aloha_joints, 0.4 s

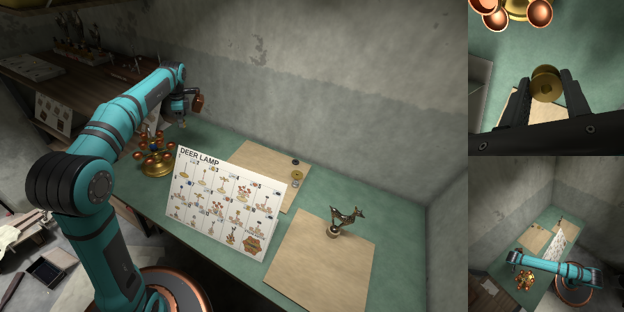R joints -4 3 91 0 86 73, 689 43 233, 1 -1 -100, 93 36 0, 35. Camera -76 -372 805, 72 16 -67, 24 -97 2
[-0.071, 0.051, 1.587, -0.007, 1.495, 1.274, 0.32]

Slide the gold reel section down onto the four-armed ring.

[-0.229, -0.012, 1.605, 0.004, 1.548, 1.354, 0.22]
